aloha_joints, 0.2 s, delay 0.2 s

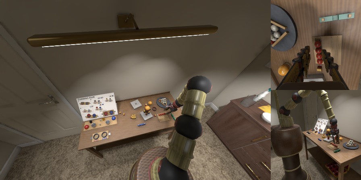R joints 41 54 -2 106 48 20 9, 541 -344 90, 26 12 -96, -96 9 -25, 34. Torso joints 324. Camera 57 166 1059, 69 -17 -71, -24 -97 0
[0.710, 0.945, -0.027, 1.851, 0.833, 0.353, 0.156, 0.26, 0.324]

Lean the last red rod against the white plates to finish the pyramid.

[0.703, 0.979, -0.031, 1.823, 0.732, 0.375, 0.175, 0.26, 0.324]
